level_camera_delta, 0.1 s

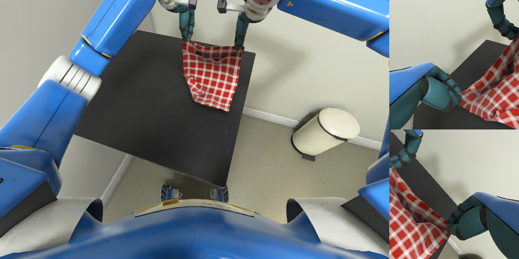R 148 294 495, 0 100 0, 17 0 98, 0, tips 16 41 123, 21 56 125, 4 56 125. L -28 295 546, 1 100 0, -37 1 -93, 0, tips 16 -42 122, 21 -56 124, 5 -56 124. Base. Head 0 60. Camera 1211, 0 87 49, 100 0 0

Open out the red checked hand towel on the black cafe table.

R495451471499496500499t500506498i500495498m500499500 L495450466499497500500t500497499i500503499m500500500 B500500500
